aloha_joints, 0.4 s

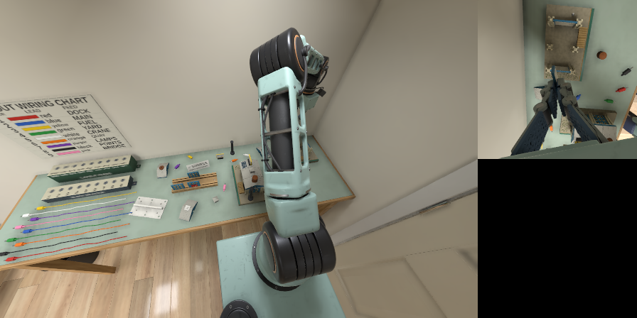R joints 0 49 -46 79 36 68 20, 544 -268 217, 0 1 -100, -94 -33 0, 3. Torso joints 411. Base. Head -11 52. Camera -6 120 740, 60 -12 -79, -20 -98 0
[0.007, 0.849, -0.807, 1.377, 0.635, 1.187, 0.349, 0.02, 0.411, 0.000, 0.000, 0.000, -0.200, 0.907]

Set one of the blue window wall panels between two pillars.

[0.215, 1.080, -0.797, 1.070, 0.732, 1.250, 0.631, 0.00, 0.411, 0.000, 0.000, 0.000, -0.199, 0.907]
